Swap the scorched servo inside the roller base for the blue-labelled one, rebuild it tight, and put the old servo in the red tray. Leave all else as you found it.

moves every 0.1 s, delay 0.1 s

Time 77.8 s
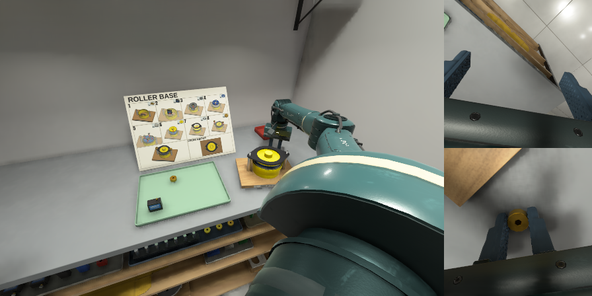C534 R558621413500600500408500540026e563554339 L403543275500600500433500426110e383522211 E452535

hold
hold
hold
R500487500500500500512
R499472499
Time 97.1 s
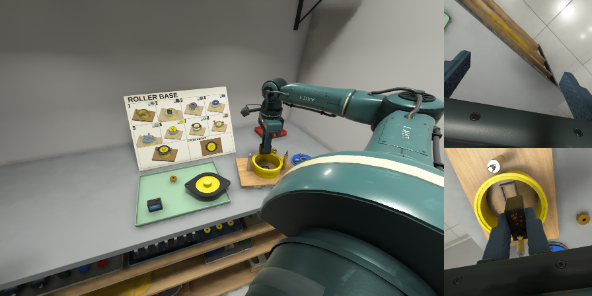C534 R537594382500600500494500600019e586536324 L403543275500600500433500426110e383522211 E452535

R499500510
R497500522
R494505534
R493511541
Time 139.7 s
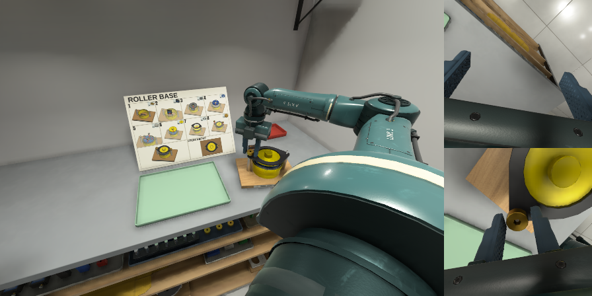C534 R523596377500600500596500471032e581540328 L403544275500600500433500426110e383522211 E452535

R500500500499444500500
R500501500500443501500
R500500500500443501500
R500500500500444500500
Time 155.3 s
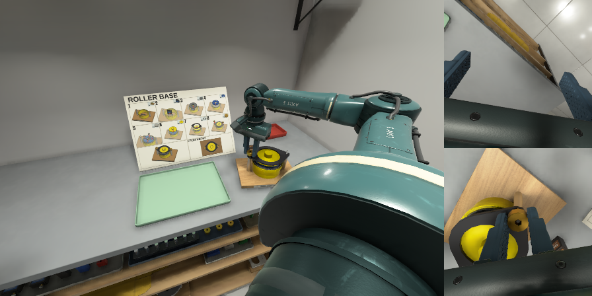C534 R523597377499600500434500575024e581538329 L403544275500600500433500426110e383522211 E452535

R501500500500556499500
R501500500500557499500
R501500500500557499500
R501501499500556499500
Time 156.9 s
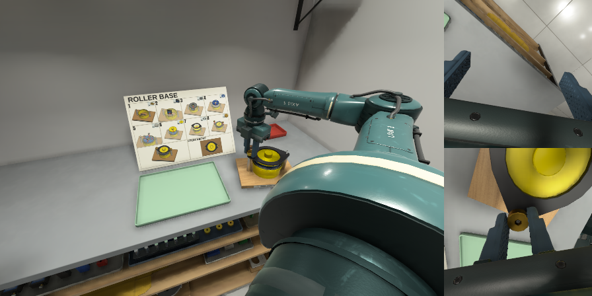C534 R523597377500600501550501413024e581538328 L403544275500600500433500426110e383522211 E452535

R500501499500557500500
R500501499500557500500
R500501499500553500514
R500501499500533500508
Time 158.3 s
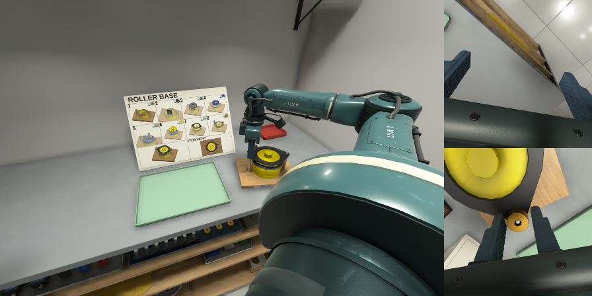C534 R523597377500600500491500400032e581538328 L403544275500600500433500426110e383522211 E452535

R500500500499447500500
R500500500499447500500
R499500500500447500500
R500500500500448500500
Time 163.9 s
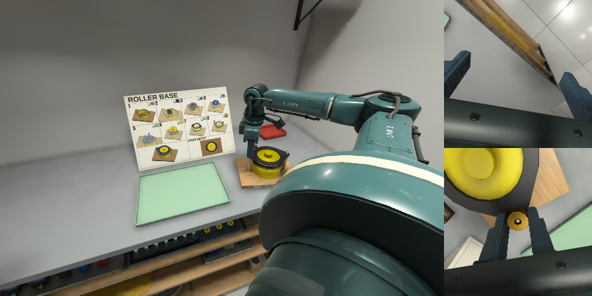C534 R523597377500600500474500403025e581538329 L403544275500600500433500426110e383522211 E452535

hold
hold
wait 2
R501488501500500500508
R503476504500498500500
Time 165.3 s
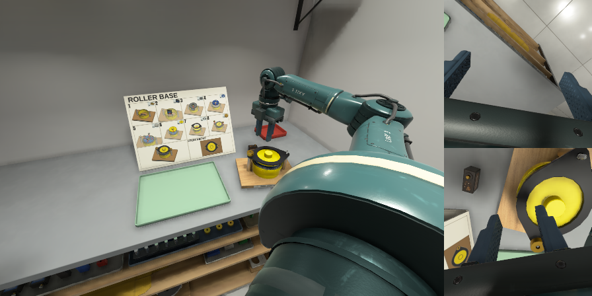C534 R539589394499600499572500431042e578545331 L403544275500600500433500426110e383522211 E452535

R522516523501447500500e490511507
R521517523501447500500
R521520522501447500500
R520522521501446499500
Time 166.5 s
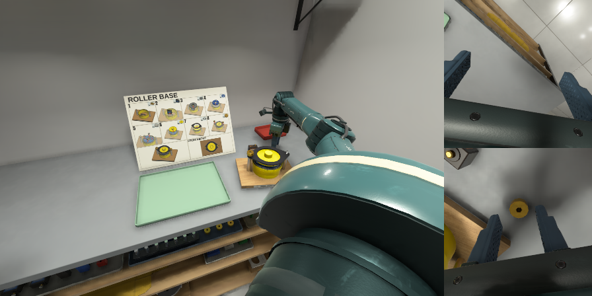C534 R558613412500600499551501586042e563557338 L403544275500600500433500426110e383522210 E452535

hold
R500506500
R500514501
R500518501
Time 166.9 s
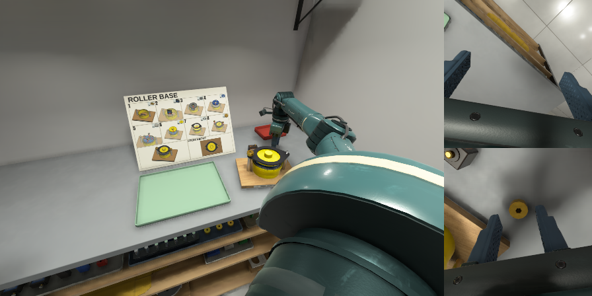C534 R558615413500600500551500586042e563558338 L403544275500600500433500426110e383522211 E452535

R500516501
R500510500
hold
hold
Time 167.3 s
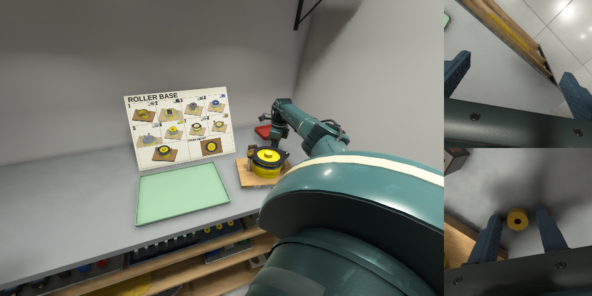C534 R558621413500600500551500586042e561559338 L403544275500600500433500426110e383522211 E452535

R500500500501500499460
R500500500500500499460
R500499500500500500462
R500499500
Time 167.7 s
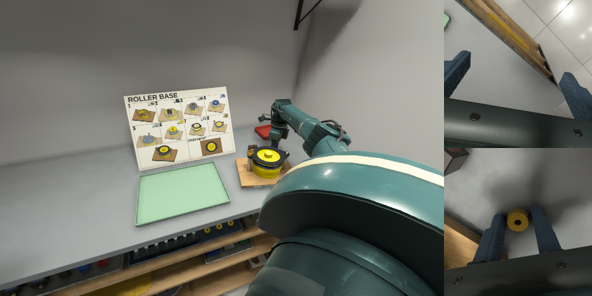C534 R557621413501600500551500586025e561559338 L403544275500600500433500426110e383522211 E452535

hold
R500500500
hold
hold
R500490498500497500500
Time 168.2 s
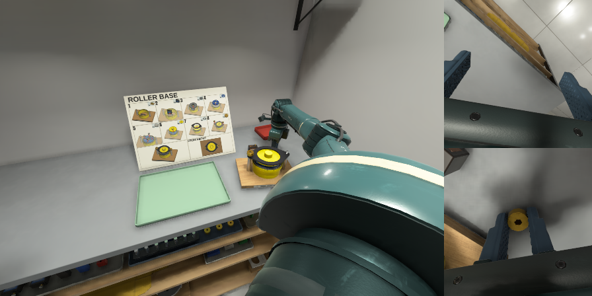C534 R558621413500600500551500586024e562559338 L403544275500600500433500426110e383522211 E452535

R500480497500491500500
R501475493500477500500
R500475489499464500500
R500476485499456500500
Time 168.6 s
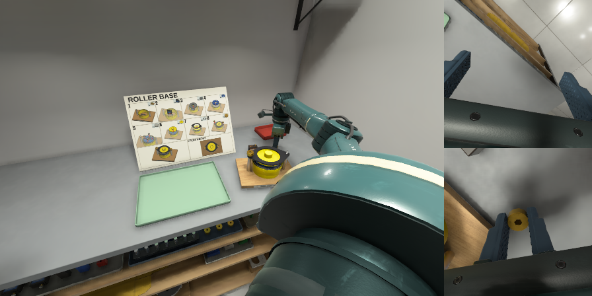C534 R558611410501600501521499598024e569555335 L403544275500600500433500426110e383522211 E452535

R500478483499455500500
R500482484499464500500
R500486487499475501500
R500492492499487501500
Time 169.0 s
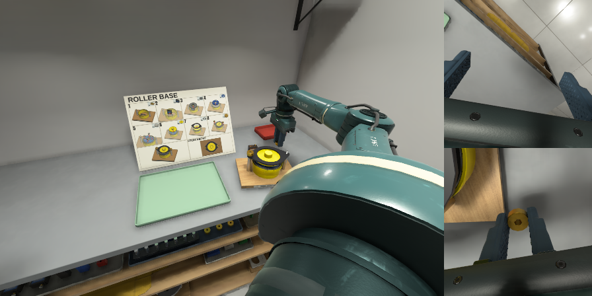C534 R558603404500600500468500595024e578546331 L403544275500600500433500426110e383522211 E452535

hold
hold
hold
R500492493500489500500
R500484484500476500500
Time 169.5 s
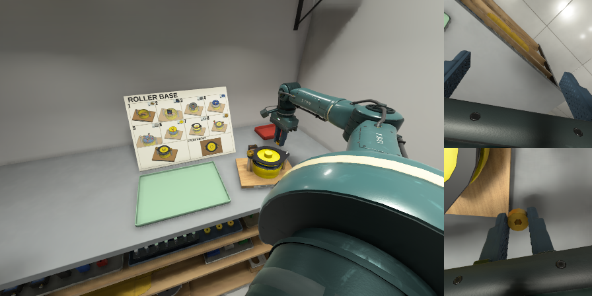C534 R558602403500600500463500593024e579543330 L403544275500600500433500426110e383522210 E452535

R501480478500463500500
R500481475499453500500
R500483474499447500500
R501484474499446501500
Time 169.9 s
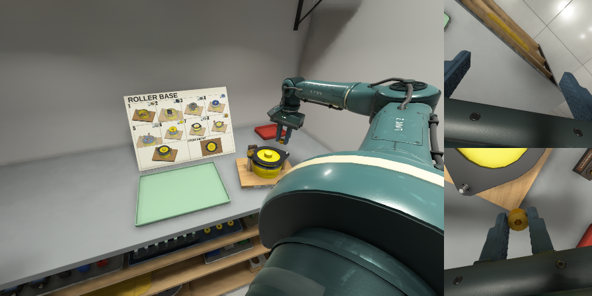C534 R558595395501600500423500564024e584530325 L403544275500600500433500426110e383522211 E452535

R501486473499448501500
R501490473499452500500
R500499478499465500500
R500506485499480500500
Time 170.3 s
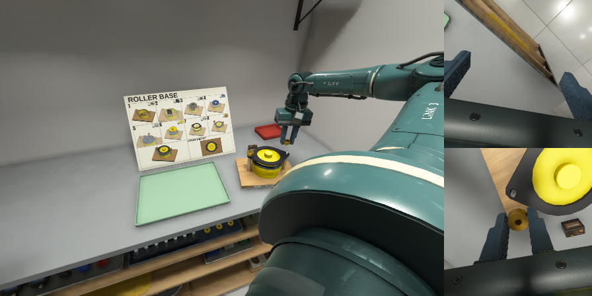C534 R558589382500600501401500486024e589517315 L403544275500600500433500426110e383522211 E452535

R500506492500491500500
hold
R500500500500500500500
hold
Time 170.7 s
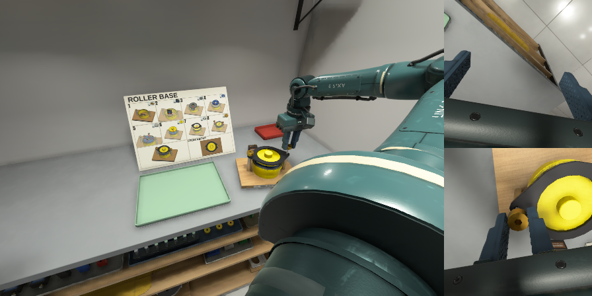C534 R558591379500600501403500474024e589516314 L403544275500600500433500426110e383522211 E452535

hold
R501501501500498500500
R501502501499497500500
R501506501
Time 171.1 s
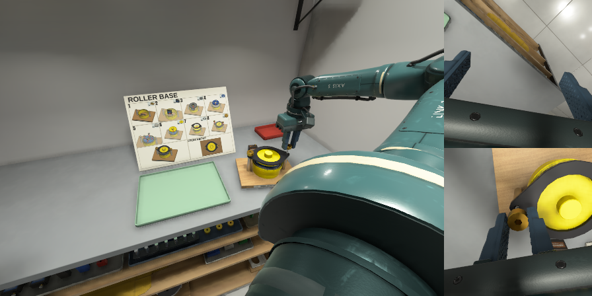C534 R558591379500600500404500473024e589516314 L403544275500600500433500426110e383522211 E452535

R500510500
R500512500
R500510500
R501506500
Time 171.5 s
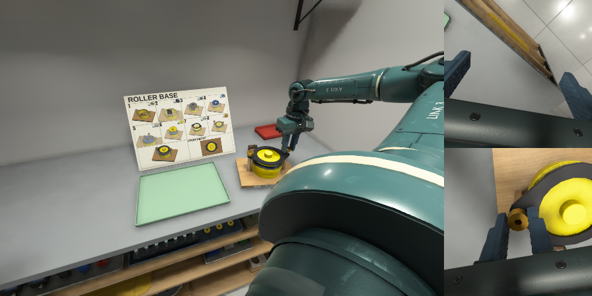C534 R558596379500600499404500472024e589518315 L403544275500600500433500426110e383522211 E452535

hold
hold
hold
R500503501501523500500
R500503501501546500500
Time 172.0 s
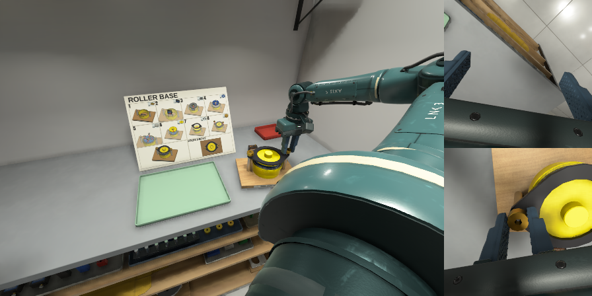C534 R558596380500600499404500472024e589518315 L403544275500600500433500426110e383522211 E452535

R500503501500556500500
R501503501500557499500
R501503501500557499500
R501503501500557499500
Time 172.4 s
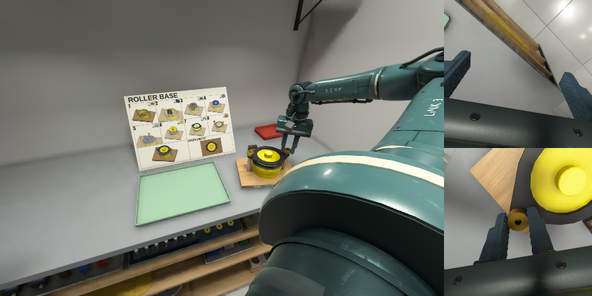C534 R558596380500600500415500553024e588515316 L403544275500600500433500426110e383522211 E452535

R501503500500557499500
R501503500500557499500
R501503500500557499500
R501503500500558499500
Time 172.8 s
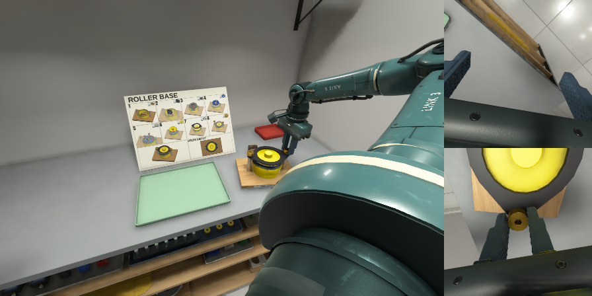C534 R558596380499600500482500598024e585511316 L403544275500600500433500426110e383522211 E452535

R501502500500557499500
R501502500500557499500
R501502500500557499500
R501502499500557499500
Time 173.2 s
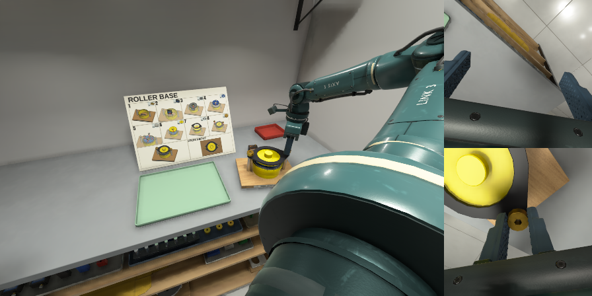C534 R558596380499600500552500585024e583508317 L403544275500600500433500426110e383522211 E452535

R501502499499558499500
R501502499499558499500
R501502499500557499500
R501502499500557499500
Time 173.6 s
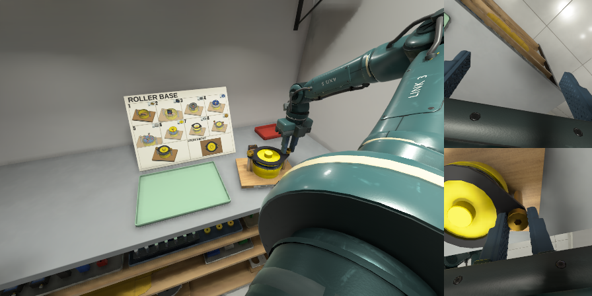C534 R558596380499600500600501508024e577502318 L403544275500600500433500426110e383522211 E452535

R500502499499557499500
R500502499499557499500
R500502499499557499500
R500502499499557499500
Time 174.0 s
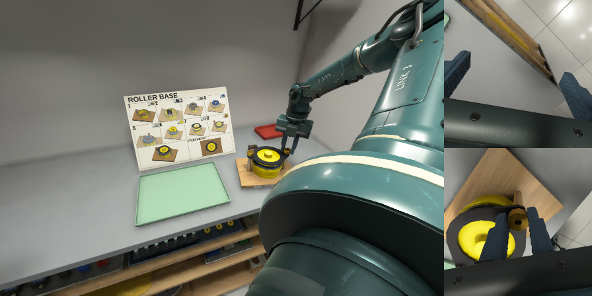C534 R558596380499600500573501431024e570497320 L403544275500600500433500426110e383522211 E452535

R500502499500557499500
R500501499500558499500
R500501499499557499500
R500501500499556500500
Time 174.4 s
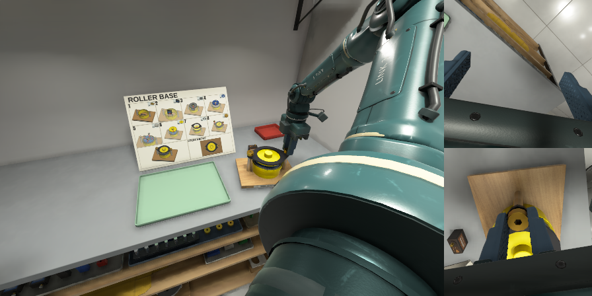C534 R558596380500600500497500400024e560492322 L403544275500600500433500426110e383522211 E452535

R500501500500556500500
R500501500500553499514
R500501500500533499508
R500501500500512500500
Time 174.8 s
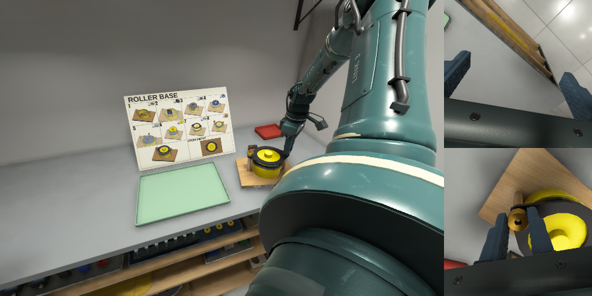C534 R558596379500600500428500431030e551490325 L403544275500600500433500426110e383522211 E452535

hold
hold
hold
R500500500500476500500
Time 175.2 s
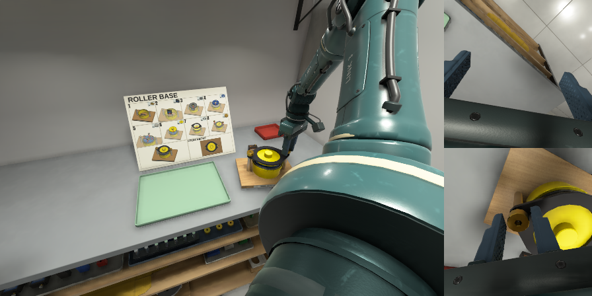C534 R558596379500600500425500434032e551490325 L403544275500600500433500426110e383522211 E452535

R500500500500453500500
R500500500499444500500
R500500500499443500500
R500500501500444501500
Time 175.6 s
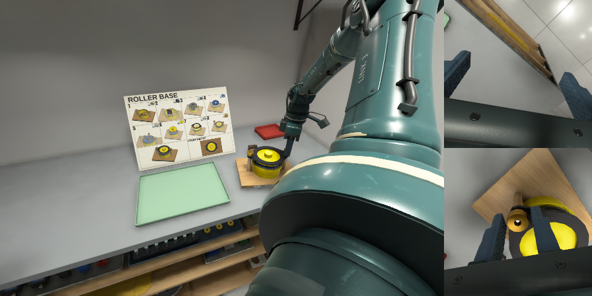C534 R558596379500600500470500404032e557492323 L403543275500600500433500426110e383522211 E452535

R500500500500444501500
R500500500500444500500
R500500500500444500500
R500500500500444500500
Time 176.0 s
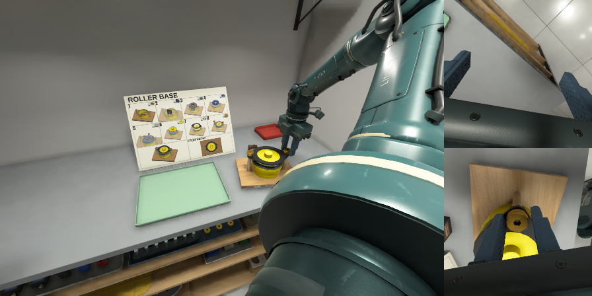C534 R558596379500600500559500420032e570497320 L403544275500600500433500426110e383522211 E452535

R500500500500444500500
R500500500499444500500
R500500500499444501500
R500500500500444501500
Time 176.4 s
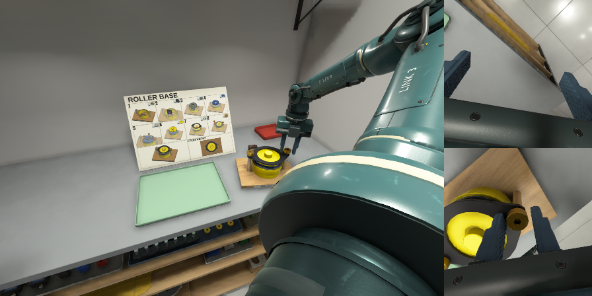C534 R558596380500600500600500490032e577503318 L403544275500600500433500426110e383522211 E452535

R500500500500444500500
R500500500500444500500
R499500500500444501500
R500500500500444501500
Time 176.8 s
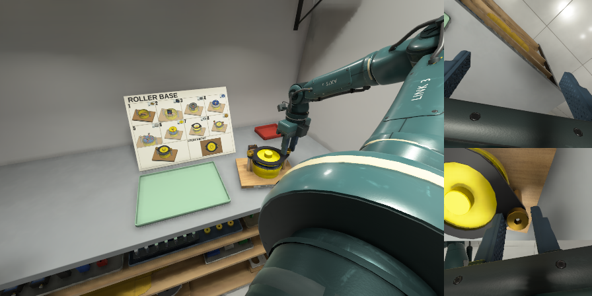C534 R558596380500600500574500567032e583508317 L403544275500600500433500426110e383522210 E452535

R500500500499444500500
R500500500500444500500
R500500500500444500500
R500500500500443500500
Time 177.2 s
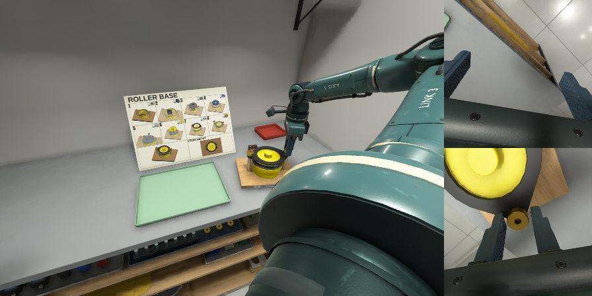C534 R558596379500600500500500600032e586512316 L403544275500600500433500426110e383522210 E452535

R500500500499444500500
R500500500499444500500
R500500500500443501500
R500500500500443501500
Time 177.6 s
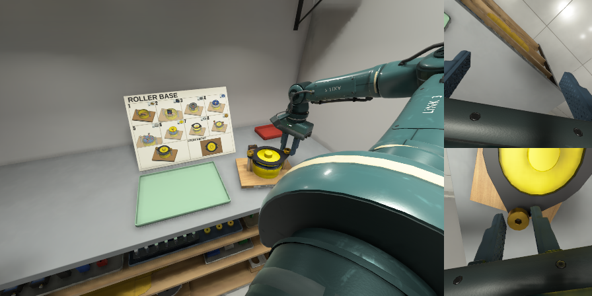C534 R558596379500600500433500575032e587515316 L403544275500600500433500426110e383522210 E452535

R500500500500448500468
R500500500500467500500
R500500500500487500500
hold
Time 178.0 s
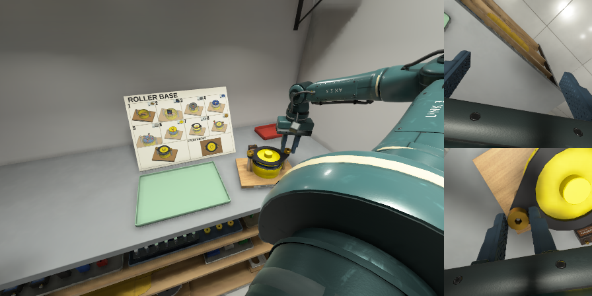C534 R558596380500600500401500512024e589517315 L403544275500600500433500426110e383522210 E452535

hold
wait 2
R500500500500523499500
R500500500500547499500
R500500500500556500500
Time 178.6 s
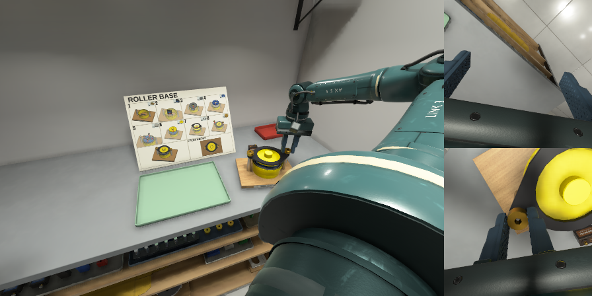C534 R558596380500600500403500524024e588516315 L403544275500600500433500426110e383522211 E452535

R500500500500556500500
R500500500500556499500
R500500500500557499500
R500501500500556500500
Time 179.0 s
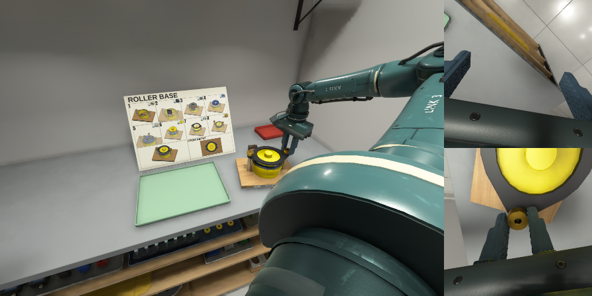C534 R558596380500600500453500588024e587513316 L403544275500600500433500426110e383522211 E452535

R500501500500556500500
R500501500500557499500
R500501500500557499500
R500501500500556499500
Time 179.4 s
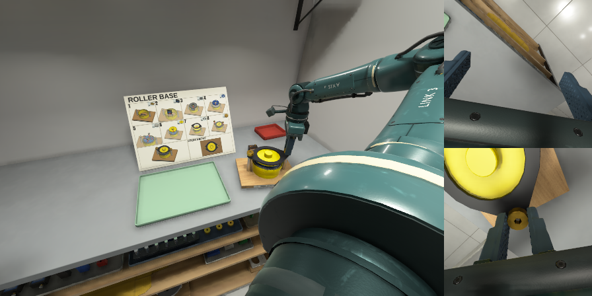C534 R558596380500600500544500590024e583509317 L403544275500600500433500426110e383522211 E452535

R500501500500556500500
R500501500501556500500
R500501500500557499500
R500501500500557499500
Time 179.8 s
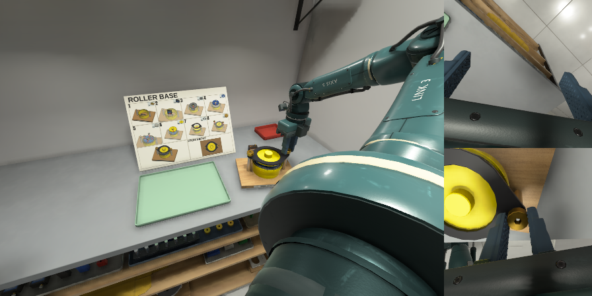C534 R558596380499600500596500528024e579504318 L403544275500600500433500426110e383522211 E452535

R500501500500556499500
R501501500500556499500
R501501500500557499500
R501501500500556499500
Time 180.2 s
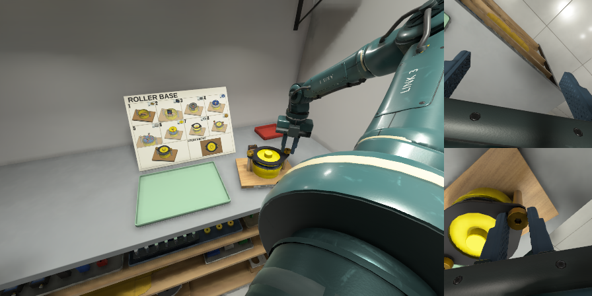C534 R558596380499600500590501457024e575500319 L403544275500600500433500426110e383522211 E452535

R501501500500556499500
R501501500500556499500
R501501500500556499500
R501501500499557499500
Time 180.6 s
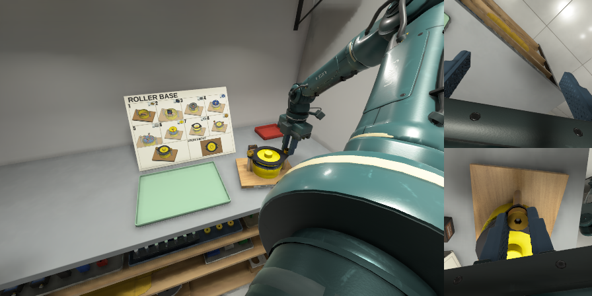C534 R558596380499600500519501402024e564494321 L403544275500600500433500426110e383522211 E452535

R501501500499557499500
R501501500499556499500
R501501500500552499514
R501501500500533499508
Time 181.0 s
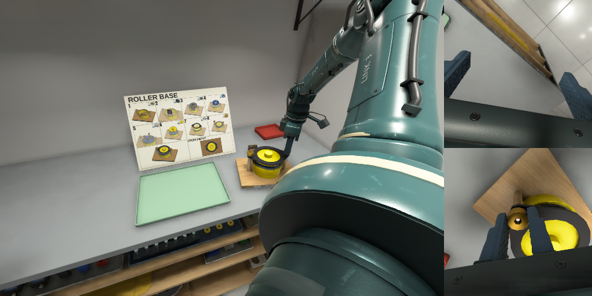C534 R558596380499600500448500415024e556492323 L403544275500600500433500426110e383522211 E452535

hold
R499499500499502500500
hold
R500500500
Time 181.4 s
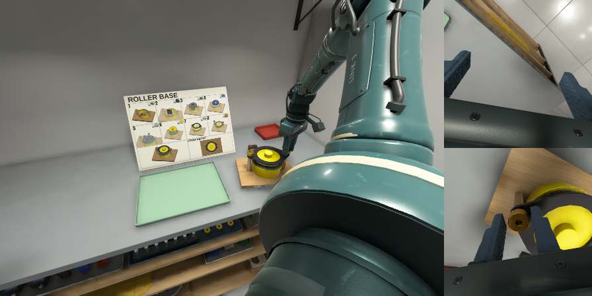C534 R558596379500600500425500434032e552491325 L403544275500600500433500426110e383522211 E452535

hold
hold
hold
R500500500500476500500
R500500500500453500500
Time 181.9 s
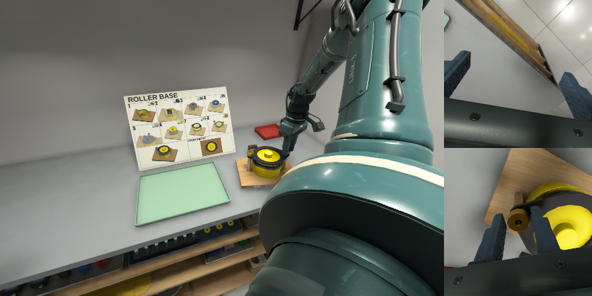C534 R558596379500600500434500425032e554491324 L403544275500600500433500426110e383522210 E452535

R500500500500444501500
R500500500500444501500
R499500500500444500500
R499500500500444500500
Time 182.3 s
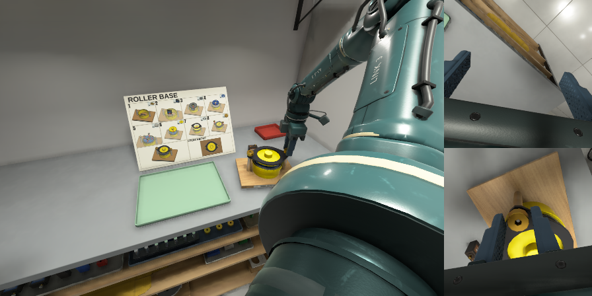C534 R558596379500600500512500401032e564494321 L403544275500600500433500426110e383522211 E452535

R500500500500444500500
R501500500500444500500
R500500499499444500500
R500500500499444500500
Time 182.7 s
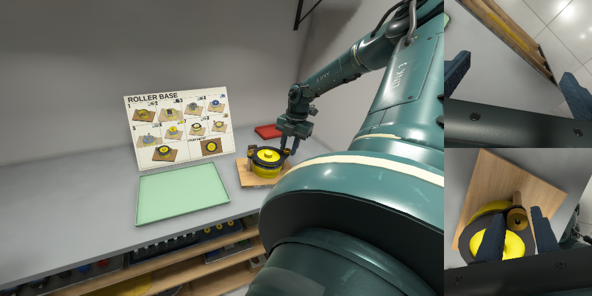C534 R558596379500600500581500442032e573499319 L403544275500600500433500426110e383522211 E452535

R500500500500444501500
R500500500500444501500
R500500500500444500500
R500500500500444500500
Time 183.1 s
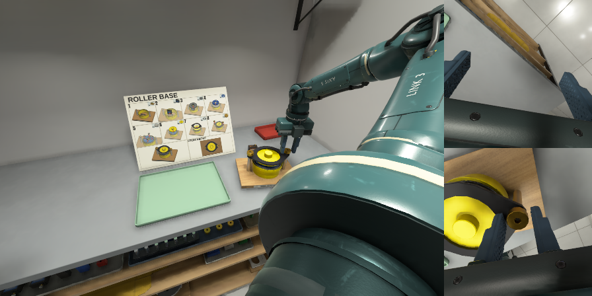C534 R558596379500600500598500521032e579504317 L403544275500600500433500426110e383522211 E452535

R500500500500444500500
R500500500499444500500
R500500500499444500500
R500500500500443501500
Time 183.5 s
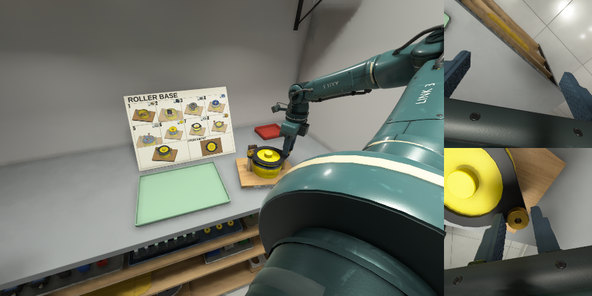C534 R558596379500600500550500587032e584509316 L403544275500600500433500426110e383522211 E452535

R500500499500443501500
R499500500499444500500
R500500500499444500500
R500500500500444501500
